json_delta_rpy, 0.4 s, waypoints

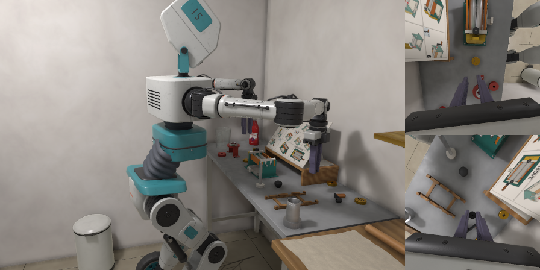R 475 -385 105, 1 0 -100, 96 27 1, 20. L 486 111 156, 0 0 -100, -100 4 0, 26. Base. Camera -431 -1195 536, 43 87 -24, 90 -44 -1

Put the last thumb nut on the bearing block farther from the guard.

{"right": {"position": {"x": -27.6, "y": 72.5, "z": 35.9}, "rotation": {"roll": -0.1, "pitch": 0.5, "yaw": 40.1}, "grip": 0.00}, "left": {"position": {"x": 0.1, "y": 0.4, "z": -0.1}}, "base": {"forward": -0.2, "left": 0.0, "turn_left": 0.0}}
